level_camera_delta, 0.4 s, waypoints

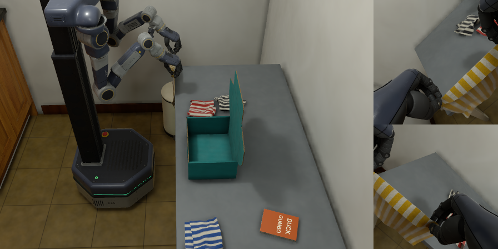R -75 1123 1551, 3 100 1, 98 -3 18, 0, tips 16 43 122, 21 58 125, 4 58 125, -13 54 122, -27 56 109. L -80 1124 1744, 3 100 -1, -99 3 12, 0, tips 16 -44 122, 21 -57 125, 4 -56 124, -12 -52 122, -28 -55 110. Base. Camera 2044, 0 69 72, 100 0 0

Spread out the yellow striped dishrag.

R535514500500500501499t500507498i500494498m500498499r500500500l500501500 L535515501500499500500t500494498i500506498m500502499r500499500l500499500 B500500500
